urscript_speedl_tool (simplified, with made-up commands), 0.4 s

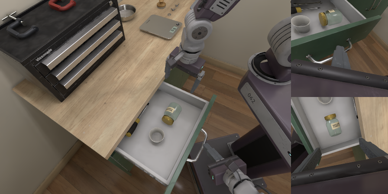R 107 524 392, -6 100 4, -80 -7 60, 110. L 207 667 164, -23 60 77, 96 -1 29, 0. Camera 1517, -5 85 53, 100 6 0

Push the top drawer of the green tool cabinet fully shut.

right: speedl(in_tool([-0.012, 0.003, -0.015, -0.01, 0.10, 0.02]), a=5)
right: rq_move(0)
left: speedl(in_tool([-0.015, -0.008, 0.035, 0.00, 0.00, 0.00]), a=5)
left: rq_move(255)
